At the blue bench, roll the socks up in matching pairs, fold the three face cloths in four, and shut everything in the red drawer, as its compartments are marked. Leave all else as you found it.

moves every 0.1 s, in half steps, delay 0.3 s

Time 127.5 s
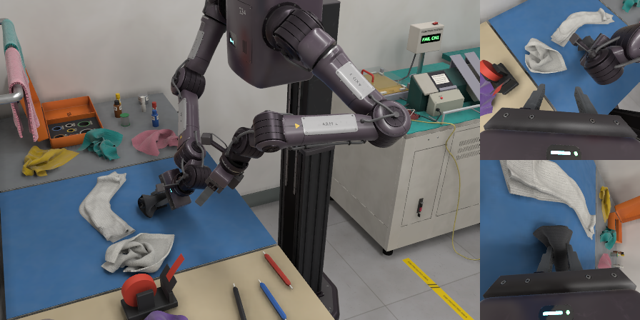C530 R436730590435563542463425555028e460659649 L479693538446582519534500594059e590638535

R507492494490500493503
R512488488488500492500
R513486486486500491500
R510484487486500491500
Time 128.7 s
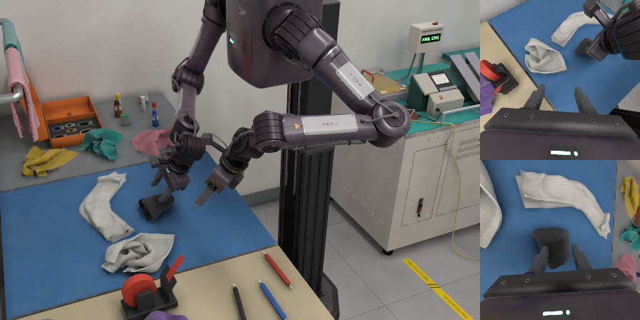C530 R440720585450584520451453574047e460663664 L479693538446582520534500594059e590638535

R494480513473502483515
R489494524474502485500
R483504536472502489516
R478508543472502489500
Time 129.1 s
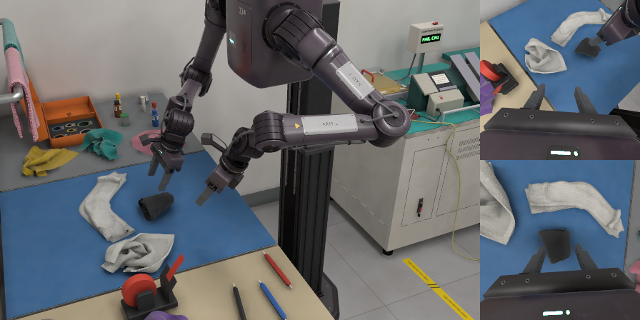C530 R439711587465593498446481582067e470667678 L479693538446582520534500594059e590638535

R479508541474502490500
R490506526485500495500
R498500510
R499498502500502500500
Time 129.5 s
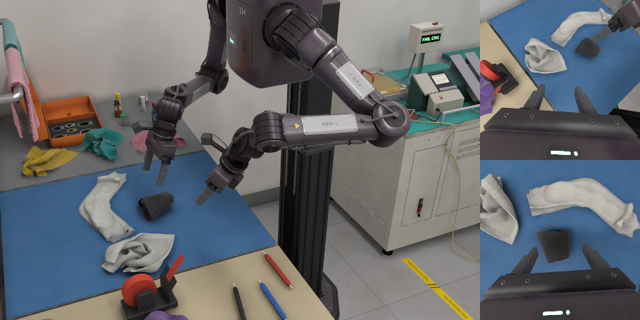C530 R434712594474594479447504585090e486669689 L479693538446582519534500594059e590638535

hold
R501502498500498500509
R506516483507492499500
R511532468514486498518
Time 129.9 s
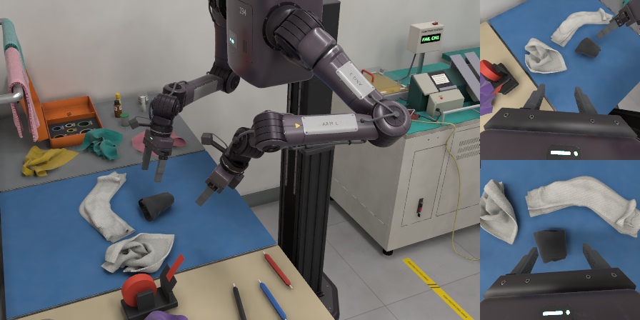C530 R434713596475594475447509584090e488669689 L479693538446582519534500594059e590638535

R511542463516482499500
R511548468514482498500
R508550484508490497500e468496478
R504552495e473496496
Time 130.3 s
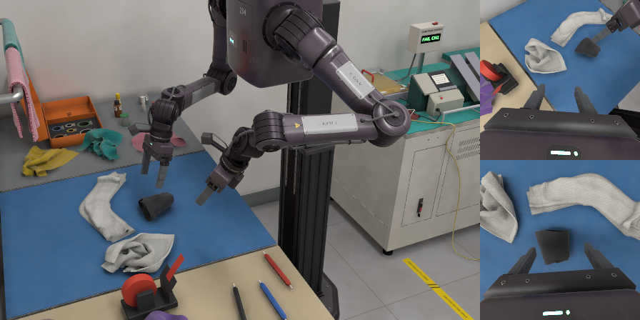C530 R435716592477595479442504582104e484670685 L479692538446582519534500594059e590638535

R501552503
R500550504
R500540504
R501528503
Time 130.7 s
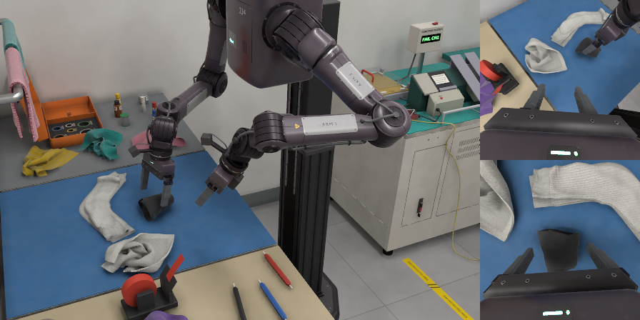C530 R436730587480597484436500577108e476669680 L479693538446582519534500594059e590638535

R501512503
R501502503
hold
R501498503500498500497
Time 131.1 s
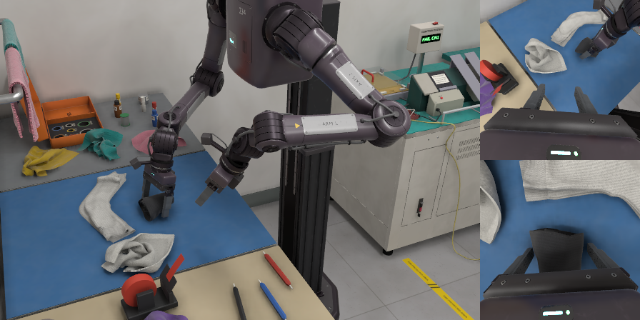C530 R436738587480597484436500577108e474669680 L479693538446582519534500594059e590638535

hold
hold
hold
R502500501500500500497
hold
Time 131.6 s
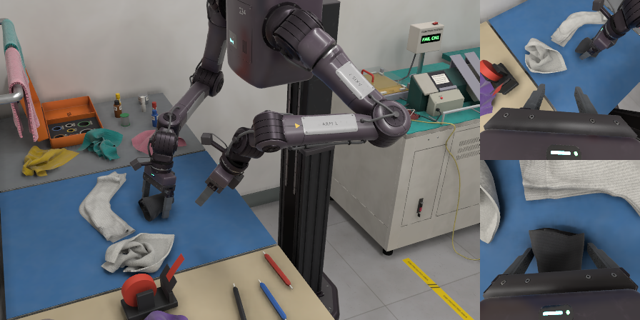C530 R436738587480597483435500576105e474669680 L479693538446582519534500594059e590638535

R501498503499500502497
hold
R499498502500502500497
hold
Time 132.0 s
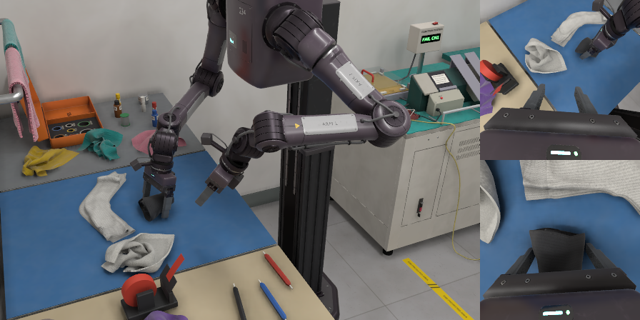C530 R436738587480597483435500576099e474669681 L479693538446582519534500594059e590638535

R501500503500500500497
hold
R501498503
hold
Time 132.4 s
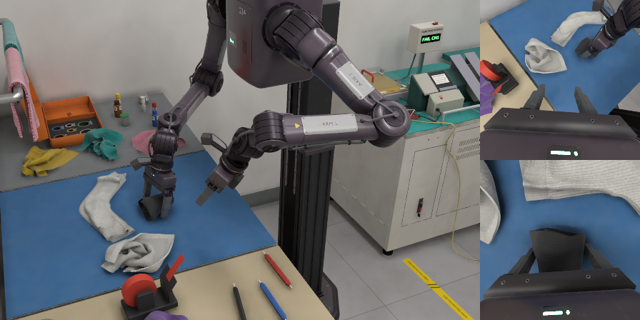C530 R436738587480597484436500577093e474669680 L479693538446582519534500594059e590638535

R501498503500500500497
hold
R502498501500500500497
hold
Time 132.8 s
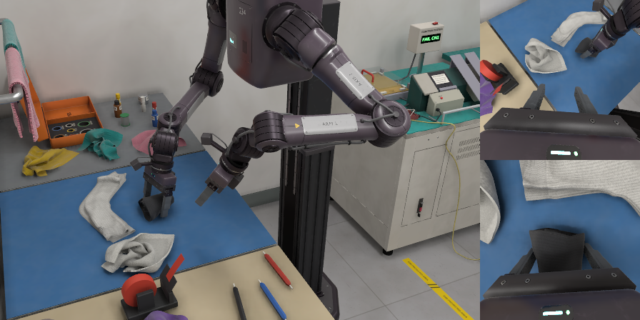C530 R436738587480597484436500577090e474669680 L479693538446582519534500594059e590638535

R499500502500500500497
hold
R501498503498500499497
hold
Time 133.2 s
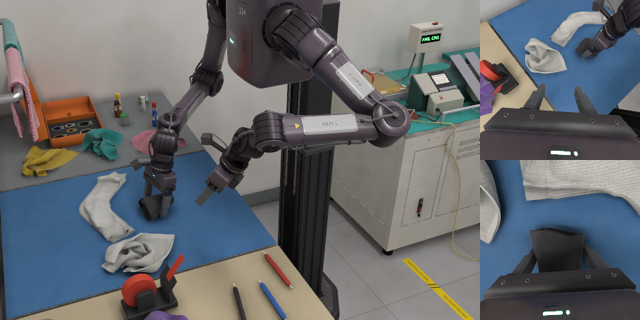C530 R436738587480597484436499577084e474669680 L479693538446582519534500594059e590638535

R501498503500500500497
hold
R502500501500500500497
hold
